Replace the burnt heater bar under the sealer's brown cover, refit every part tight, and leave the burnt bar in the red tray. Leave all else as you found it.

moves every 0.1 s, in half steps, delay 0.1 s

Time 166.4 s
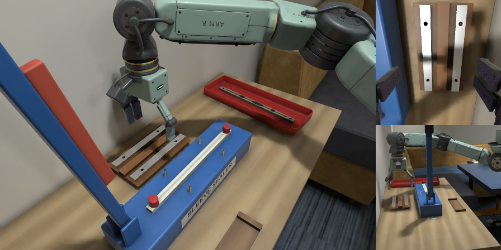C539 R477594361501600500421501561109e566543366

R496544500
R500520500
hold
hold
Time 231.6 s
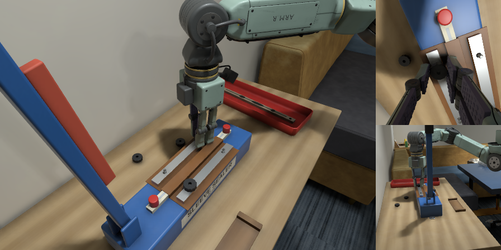C539 R506593356500600500552500415029e595535371

hold
hold
hold
hold
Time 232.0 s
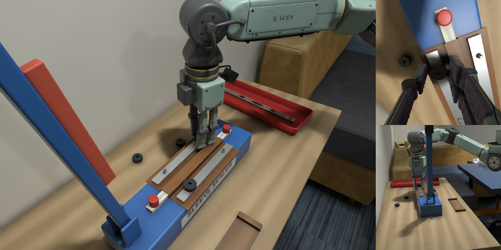C539 R506593356500600500552500415033e595535371

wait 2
R500500500500460500500
R500500500500420500500
R500500500500406500500e492534512
R500500500500406500500
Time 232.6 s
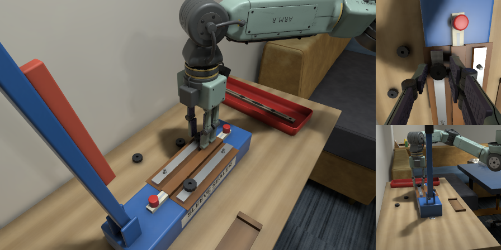C539 R506593356500600500580500440033e595537372

R498500499500404500500
R500500500502402501500
R500500500500404500500
R500500500500404500500
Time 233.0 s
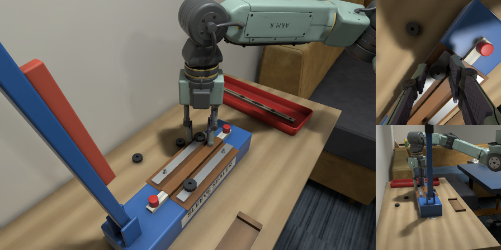C539 R506593356500600500600500505033e594543374

R500500500500404500500
R500500500500412500483
R500500500500440500500e496520505
R500500500500474500500
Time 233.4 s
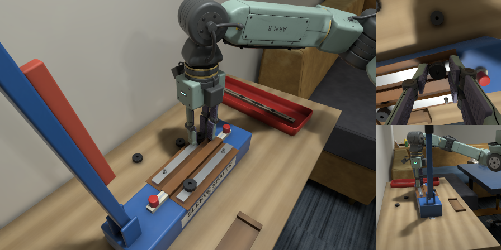C539 R506593356500600500575500566029e592548376

hold
R502500501
hold
hold
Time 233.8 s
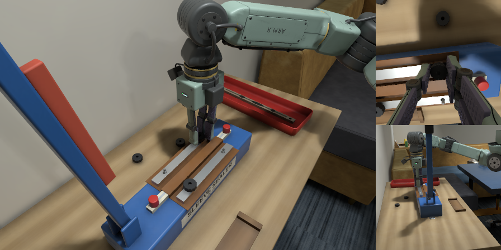C539 R505593356500600499571500570024e592550376

R502500501500544500500
R502500501500582500500
R502500501501566498500
R502500501501528498500
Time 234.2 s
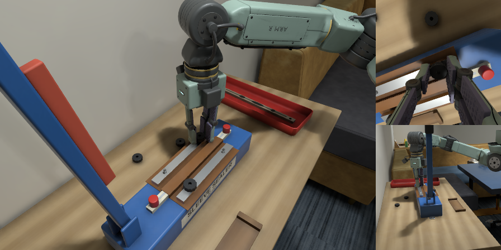C539 R505593356500600500590501543025e593548376

hold
hold
R502500501500504500515
hold
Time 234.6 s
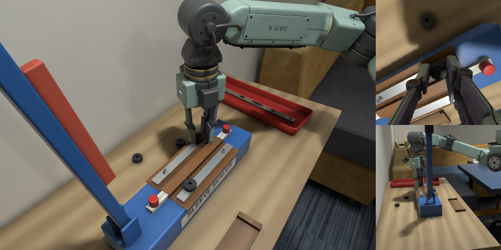C539 R505593356500600500592500538024e593547375

hold
hold
hold
hold
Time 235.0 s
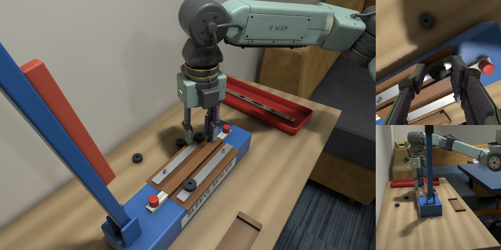C539 R506593356500600500593500537039e593547375

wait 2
R500488500500486500500
R499474502500472500500
R491462509500466500500
R482460520500466500500
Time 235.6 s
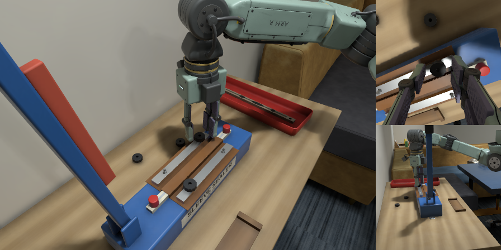C539 R505589357500600500587500549039e593546375

R466476541500466500500
R451498559500466500500
R452528557500468500500
R462552544502468501500
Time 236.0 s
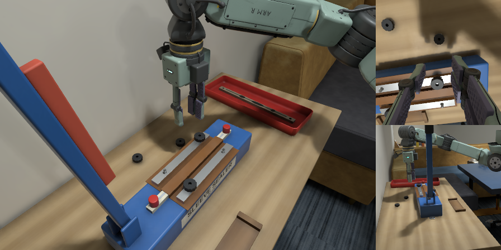C539 R497585366500600499572500569039e586546374

R479574528502466501500
R492580512502466501500
R499566502502466501500
R501538498502470501500
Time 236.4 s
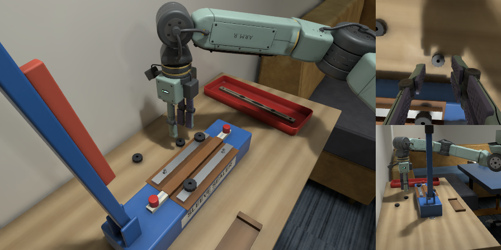C539 R493600371500600500553500585039e582553375

R501518498500480500500
R500506500
hold
hold
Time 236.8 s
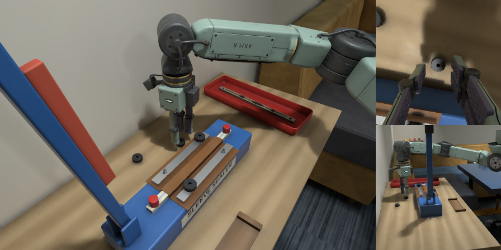C539 R494604371500600500542500591039e583556375

R501512498500486500500
R501524498500472500500e503520503
R500528500500466500500e498526504
R498526499500468500477e501520503
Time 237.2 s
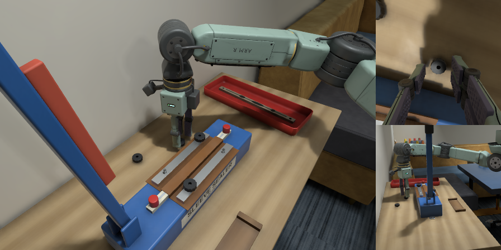C539 R494607371500600500530500595039e583558376

R499518497500480500500
R500508500
hold
hold
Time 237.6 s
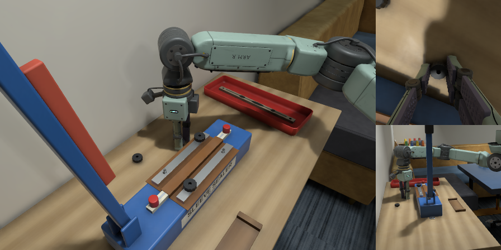C539 R493610371500600500518500598025e583561376

hold
R500490500500484500500
R500476500500470500500
R501454498500464500500
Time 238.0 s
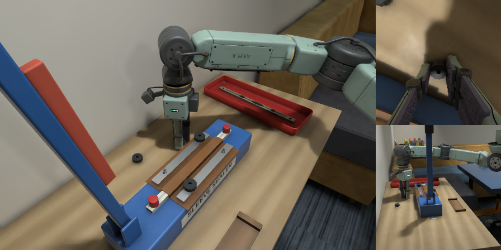C539 R494609371500600500511500599024e583561376

R501434498500462500500
R508422493500464500500e507440490
R516418483500464500500e516436490
R532428469500464500500
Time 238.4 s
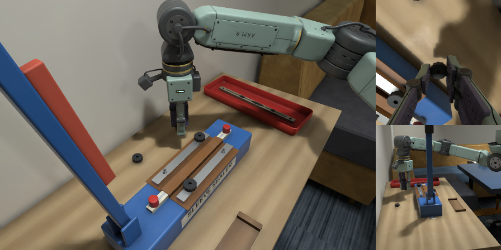C539 R495595370500600500484500599024e583553375

R544446457500462500500
R555468448500464500500e546470501
R560484442498464499500e554464498
R564494437498464499500
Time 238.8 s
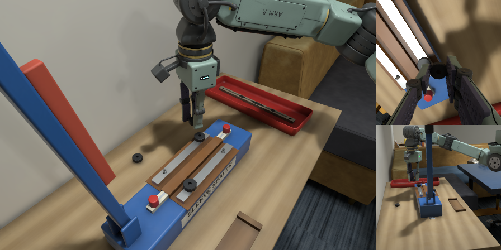C539 R505585360500600501458499591024e590545374

R561502440498464499500
R549508450498464499500
R539514463499464497500
R521520479499464497500
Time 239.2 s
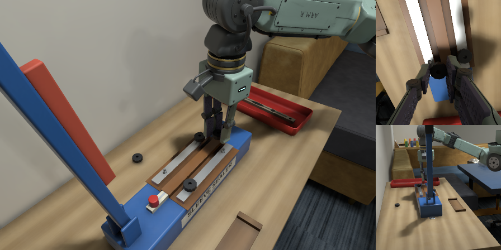C539 R516585348499600501435499576024e600543375

R509522491498466499500
R501516498498478499500
hold
hold
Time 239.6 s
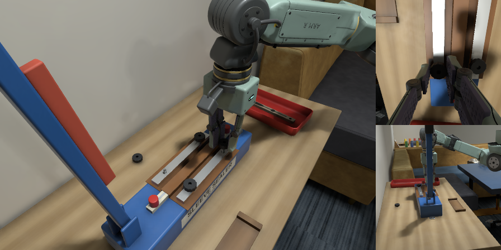C539 R518589346500600500421501562024e601547376

hold
R500506500
R503512499
R503516499
R500516500
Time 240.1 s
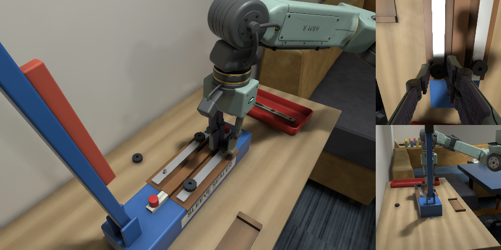C539 R518590346500600500421500562024e601548377

hold
R500504500500500500500
hold
R500502500
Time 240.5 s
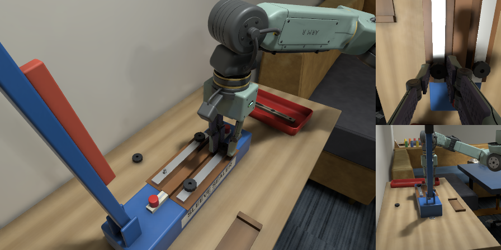C539 R518592346500600500421500562024e601549377

R500502500500506500500
R500502500500542500500
R500502500500580500500
R500502500500598500500
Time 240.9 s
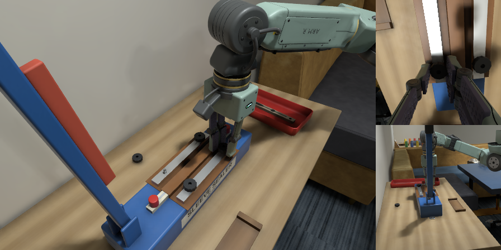C539 R518592346500600500436500577024e602548376

R500502500500602500500
R500502500500600500500
R500502500500600500500e507474490
R500502500500602500500e500500500
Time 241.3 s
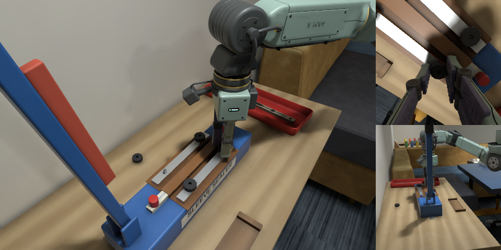C539 R518592346500600500504500600024e604540374

R500502500500604500500
R500502500500602500500e499502502
R500502500500604500500e500500500
R502502501500604500500e499506502
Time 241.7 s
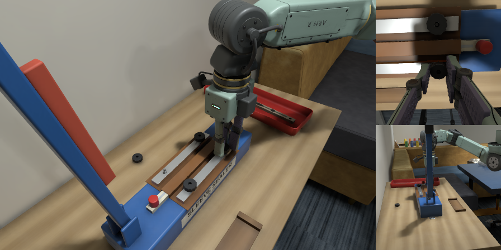C539 R518592346500600500572500570024e604538374

R502502501500604500500e500502500
R502502501500602500500e501496498
R502502501500602500500e500500500
R502502501498602499500
